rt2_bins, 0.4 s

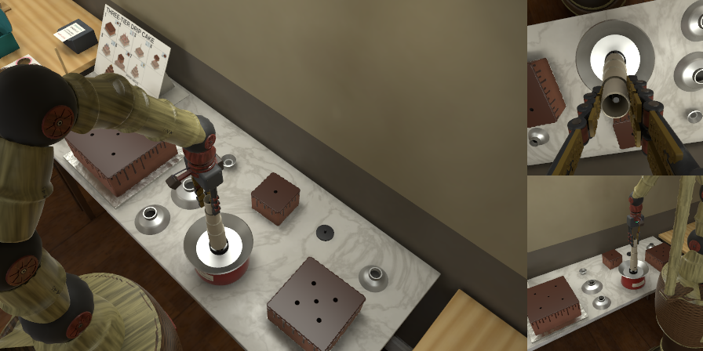R 441 128 337, 1 1 -100, 0 100 1, 31. Base. Camera 145 -493 1356, 36 48 -80, 78 -62 -2

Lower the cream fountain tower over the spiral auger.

0 130 130 127 128 128 128 213 128 128 128
